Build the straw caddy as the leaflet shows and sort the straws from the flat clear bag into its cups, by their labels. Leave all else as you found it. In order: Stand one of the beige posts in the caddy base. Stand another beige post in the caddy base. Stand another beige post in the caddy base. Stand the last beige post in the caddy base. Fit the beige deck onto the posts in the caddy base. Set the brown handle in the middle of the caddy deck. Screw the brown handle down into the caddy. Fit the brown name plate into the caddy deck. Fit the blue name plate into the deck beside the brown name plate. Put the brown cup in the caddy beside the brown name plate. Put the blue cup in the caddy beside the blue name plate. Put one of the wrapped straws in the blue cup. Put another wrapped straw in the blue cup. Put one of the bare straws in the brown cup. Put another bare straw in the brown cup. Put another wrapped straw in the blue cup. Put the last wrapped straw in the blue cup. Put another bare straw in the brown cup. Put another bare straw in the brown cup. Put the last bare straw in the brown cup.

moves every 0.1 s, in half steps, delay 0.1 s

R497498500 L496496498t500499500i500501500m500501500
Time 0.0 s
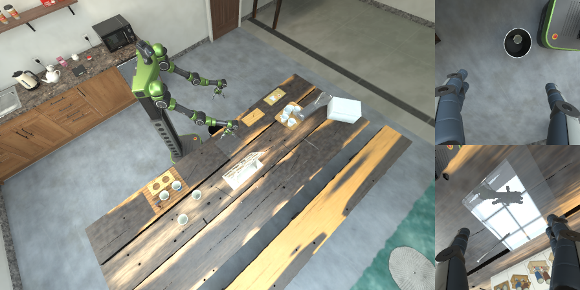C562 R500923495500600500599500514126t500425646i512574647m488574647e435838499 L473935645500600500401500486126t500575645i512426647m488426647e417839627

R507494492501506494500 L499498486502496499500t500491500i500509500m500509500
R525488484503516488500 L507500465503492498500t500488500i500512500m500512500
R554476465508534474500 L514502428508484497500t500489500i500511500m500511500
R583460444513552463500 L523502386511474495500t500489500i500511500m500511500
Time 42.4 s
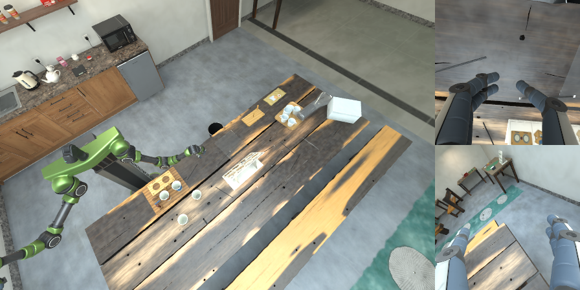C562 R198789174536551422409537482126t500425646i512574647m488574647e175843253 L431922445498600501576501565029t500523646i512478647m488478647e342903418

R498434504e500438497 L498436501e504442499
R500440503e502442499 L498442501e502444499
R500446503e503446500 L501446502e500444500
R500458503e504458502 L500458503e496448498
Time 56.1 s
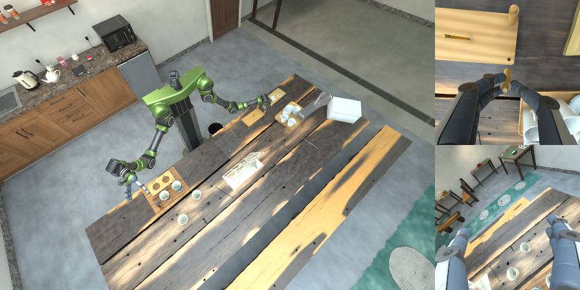C562 R358774312536551422409537482126t500425646i512574647m488574647e336828391 L611926588500600500579500562006t500512644i512489646m488490646e514879559

hold
hold
L493502515500498500500
L489508525
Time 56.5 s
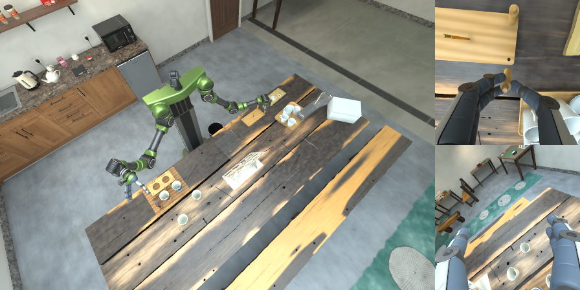C562 R358774312536551422409537482126t500425646i512574647m488574647e336828391 L611926589500600500579500562006t500512644i512489646m488490646e514879559

L487524529
L489536525500498500500
L493538515
L496532508
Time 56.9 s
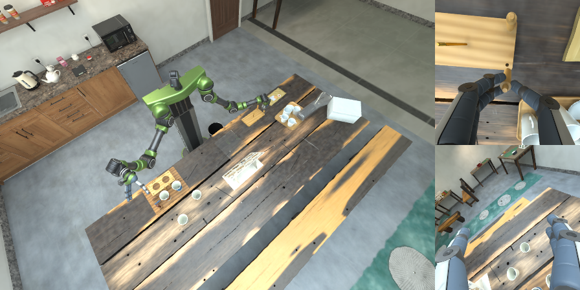C562 R358774313536551422409537482126t500425646i512574647m488574647e336828391 L610929592500600500578500562006t500512644i512489646m488490646e513879561

hold
hold
hold
hold
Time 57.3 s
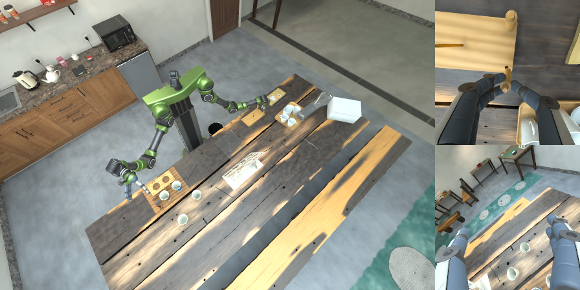C562 R359774312536551422409537482126t500425646i512574647m488574647e336828391 L610933593500600500578500563006t500512644i512489646m488490646e512879561

hold
L500502503
L500506503498500501500
L500510503498500504500
L500512503
L498512501498500504500
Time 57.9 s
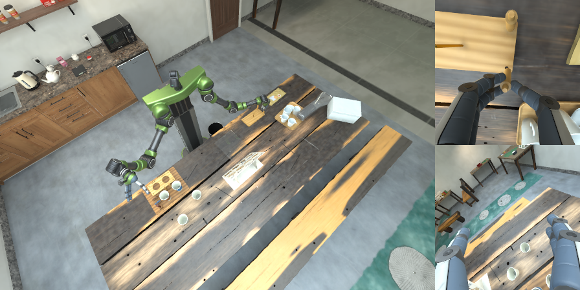C562 R358774312536551422409537482126t500425646i512574647m488574647e336828391 L610934593499600499578501563006t500512644i512489646m488490646e513879561

L498514501498500504500i500522488
L501512502498500504500
L501514502
L501512502498500501500
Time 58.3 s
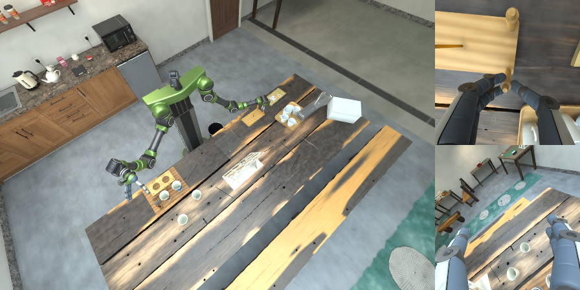C562 R358774312536551422409537482126t500425646i512574647m488574647e336828391 L609936593497600498578504563006t500512645i512489646m488490646e514878562

L498514501
L498514501
L498514501
L498514501
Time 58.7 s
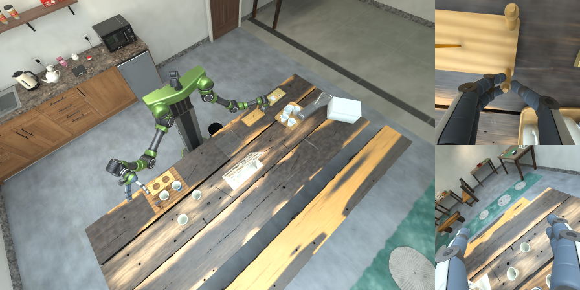C562 R359774312536551422409537482126t500425646i512574647m488574647e336828391 L610938593496600498578505563006t500512645i512489646m488490646e515877562

L498512501
L498512501
L498514501
L498512501
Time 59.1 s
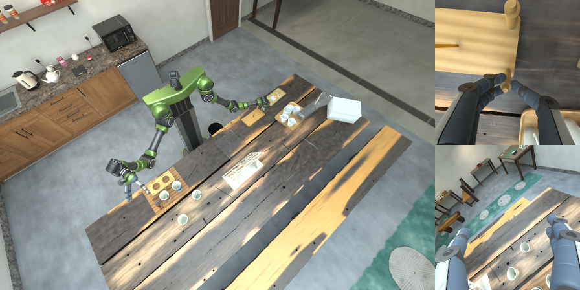C562 R358774312536551422409537482126t500425646i512574647m488574647e336828391 L610940593496600498578505563006t500512645i512489646m488490646e515877562

L498500501
hold
hold
hold
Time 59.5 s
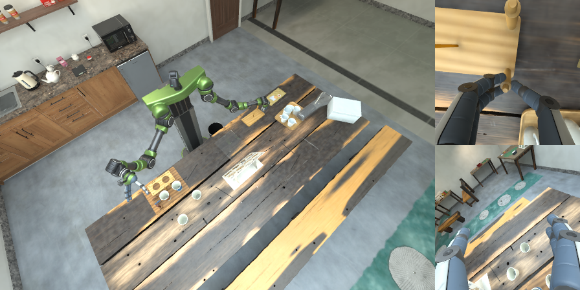C562 R358774312536551422409537482126t500425646i512574647m488574647e336828391 L610940593496600498578504563006t500512645i512489646m488490646e515877562

hold
hold
Lt500482492i500521489m500517492
Lt500491497i500510496m500508497
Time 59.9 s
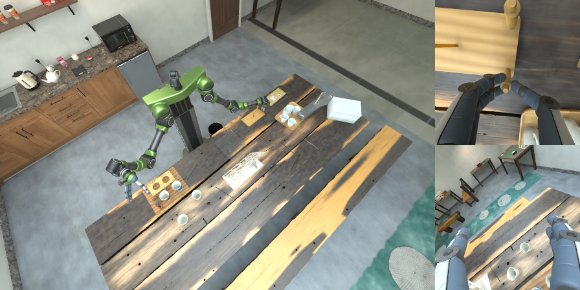C562 R358774312536551422409537482126t500425646i512574647m488574647e336828391 L610940593496600498578505563006t500512645i512489646m488490646e515877562

Lt500501500i500500501m500500501
Lt500501500i500498500m500498500
Lt500502500i500497500m500497500
Lt500503499i500497499m500496499
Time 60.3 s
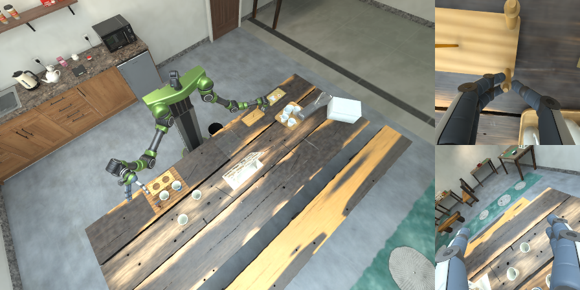C562 R358774312536551422409537482126t500425646i512574647m488574647e336828391 L610940593496600498578504563009t500514645i512488647m488489647e515877562

Lt500508500i500491500m500490500
Lt500509500i500491500m500490500
Lt500505500i500494500m500494500
Lt500502500
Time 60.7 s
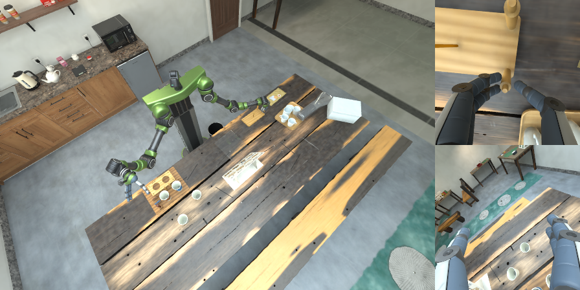C562 R359774312536551422409537482126t500425646i512574647m488574647e336828391 L610941593496600498578505563024t500521645i512480647m488480647e515877562

hold
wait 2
L498488501
L497472502
L491444494504504502500
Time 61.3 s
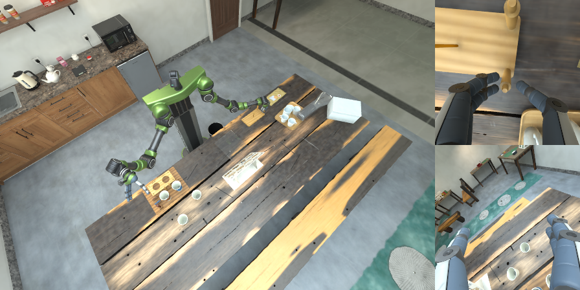C562 R359774312536551422409537482126t500425646i512574647m488574647e336828391 L610940593496600498578505563028t500523645i512478646m488478646e515877562

L482414479511508502500
L462402451519514506500
L438404419524518509500
L415426391525520514500
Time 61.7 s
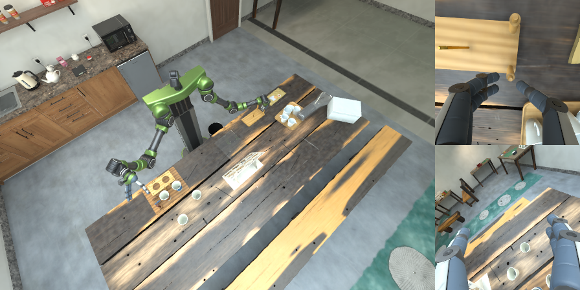C562 R359774313536551422409537482126t500425646i512574647m488574647e336828391 L608931591495600501579503561028t500523645i512478646m488478646e512880559

L402450373523520518500
L394472365518520521500
L390488363515518524500
L388500364512518523500
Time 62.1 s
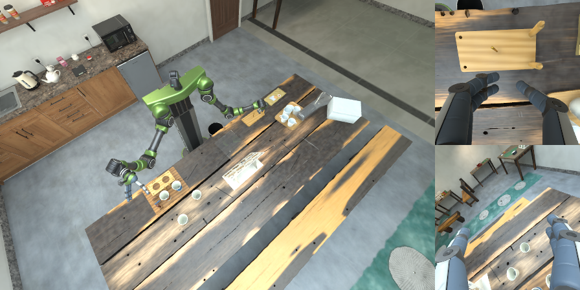C562 R358774312536551422409537482126t500425646i512574647m488574647e336828391 L595920575490598516585500552028t500523645i512478646m488478646e502888549

L385506366509520523500
L383510367507522522500
L381512371507522522500
L380514373505524521500
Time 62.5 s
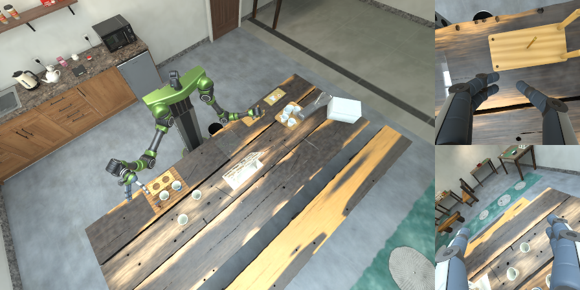C562 R358774312536551422409537482126t500425646i512574647m488574647e336828391 L577919553481595524590507543028t500523645i512478646m488478646e490894541

L378514374504528519500
L376514375500532517500
L376514375497536517500
L375514376496540515500
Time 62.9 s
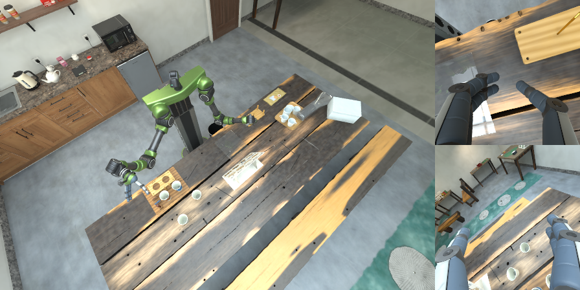C562 R358774312536551422409537482126t500425646i512574647m488574647e336828391 L558921533475592531594515530028t500523645i512478646m488478646e477898537

L373516377496544515500
L371514378493548515500
L370514380493552515500
L368512381492556513500
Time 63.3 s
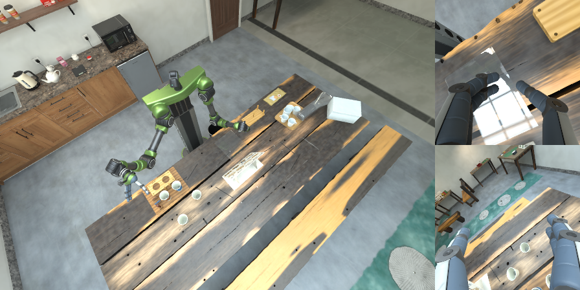C562 R358774312536551422409537482126t500425646i512574647m488574647e336828391 L535923511476590536597523505028t500523645i512478646m488478646e466900537

L365512383492558513500
L363510387492558513500
L359508392489558513500
L356504395489558513500
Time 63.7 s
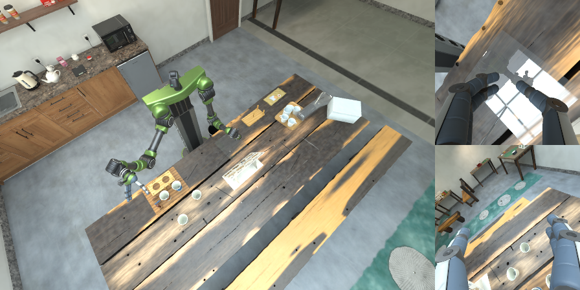C562 R358774312536551422409537482126t500425646i512574647m488574647e336828391 L517925494482590539593528478028t500523645i512478646m488478646e459901539

L354502399489556513500
L351500401490554510500
L349500405490552510500
L347498406487550509500
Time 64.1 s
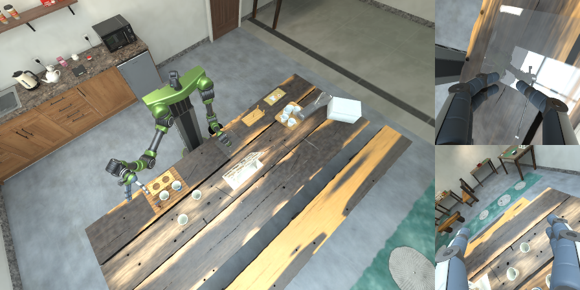C562 R358774312536551422409537482126t500425646i512574647m488574647e336828391 L491925475490591540578532446028t500523645i512478646m488478646e457901538

L348496408485546511500
L347494409483544510500
L348492411480542510500
L345490410480540510500
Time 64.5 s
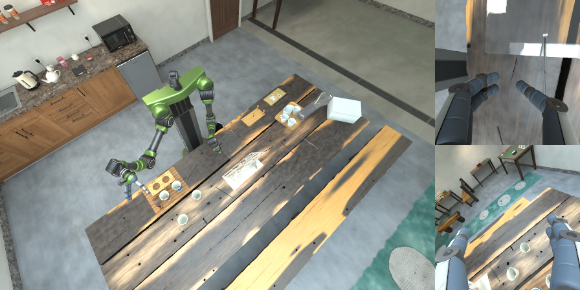C562 R358774312536551422409537482126t500425646i512574647m488574647e336828391 L470925462496593537562531428028t500523645i512478646m488478646e455901533

L346488412478538511500
L345488413477538509500
L345488413474538509500
L345488413474538509500
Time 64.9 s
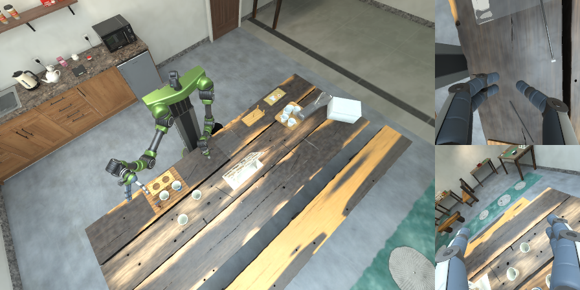C562 R358774312536551422409537482126t500425646i512574647m488574647e336828391 L443923446500597526540524411028t500523645i512478646m488478646e450899526

L344486416473540507500
L345486420472540506500
L347484426474540504500
L366486439476534505500
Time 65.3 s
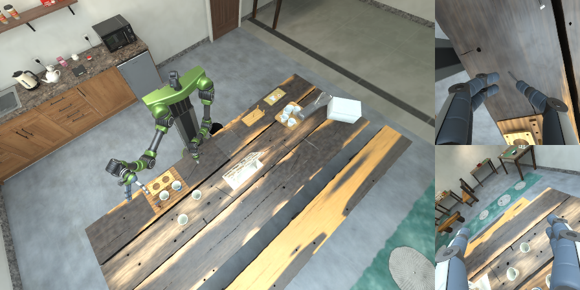C562 R358774312536551422409537482126t500425646i512574647m488574647e336828391 L419922432501599512519512403028t500523645i512478646m488478646e443896517

L395488455481526504500
L434492474487518502500
L465496489
hold
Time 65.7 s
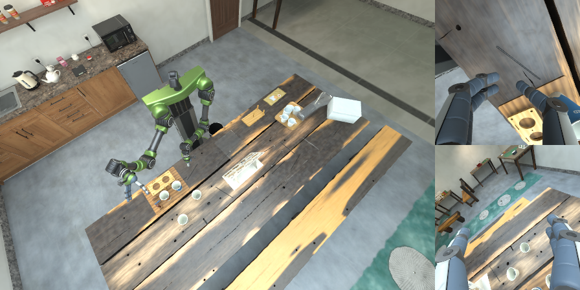C562 R358774312536551422409537482126t500425646i512574647m488574647e336828391 L400920423501600502503502400028t500523645i512478646m488478646e437894512

hold
L498498501498500501500
hold
B500499500
B500494500
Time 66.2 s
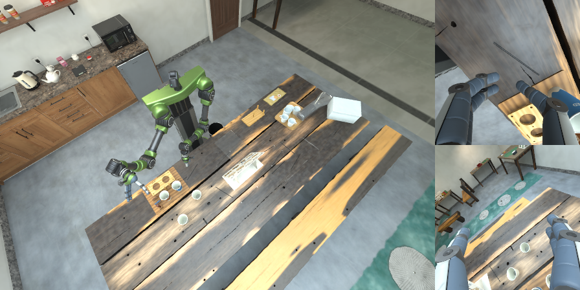C562 R358774312536551422409537482126t500425646i512574647m488574647e336828391 L398919422500600500501500400028t500523645i512478646m488478646e436893512

B500485501
L498500501 B500475501
B499465501
B499457501
